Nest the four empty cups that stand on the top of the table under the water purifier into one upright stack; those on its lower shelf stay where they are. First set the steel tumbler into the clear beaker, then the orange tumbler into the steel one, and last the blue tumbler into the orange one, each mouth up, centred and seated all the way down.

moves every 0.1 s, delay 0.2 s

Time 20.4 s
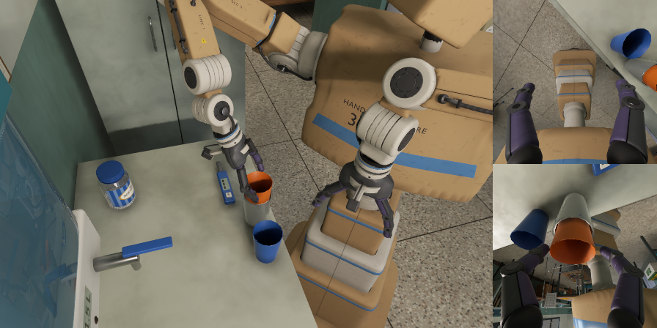C547 R506662380542591492517500598081t500450646i500549646e466561428 L552645342500600500413500550126t500575646i500426647e601564320

R505476482501511500500t500496500
R508481467501515500500e501499488
R510492458500517500500e495509477
R510503456499518500500e492517470
R509516461499519500500e492521467
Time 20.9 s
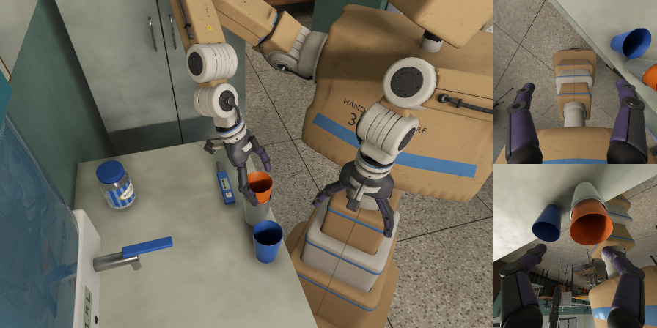C547 R509653367539591485538499592090t500446646i500553647e468559425 L552645342500600500413500550126t500575646i500426647e601564320

R508525468499518500500e496520466
R505526481499515501500e498517474
R503523492499511501500
R502513498499506500500
R501504500
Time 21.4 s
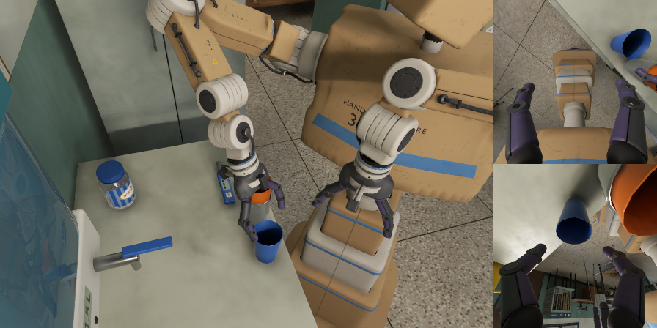C547 R511665352533591474563499578091t500446646i500553646e466568410 L552645342500600500413500550126t500575646i500426647e601564321

hold
hold
hold
R501509500t500515500i500488500
R501520499
R501520500i500488500
